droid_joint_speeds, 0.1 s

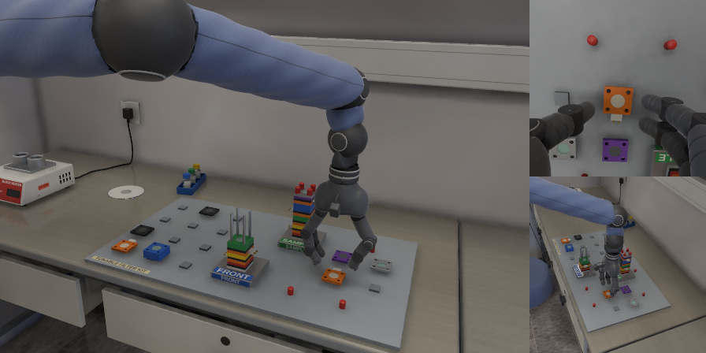R joints 102 64 -119 73 -74 10 -15, 760 -742 71, -1 1 -100, -40 92 1, 54, tips 0 -39 176, 15 37 178, -15 38 178. Torso joints 675. Base. Camera 77 -1228 552, 65 68 -34, 73 -68 2

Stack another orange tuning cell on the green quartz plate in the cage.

[-0.15, -0.02, 0.03, -0.04, 0.12, -0.01, 0.09, 0.66, 0.000, 0.023, 0.004, 0.000, -0.015, 0.002, 0.000, -0.024, -0.001, 0.001, 0.000, 0.000, 0.00]
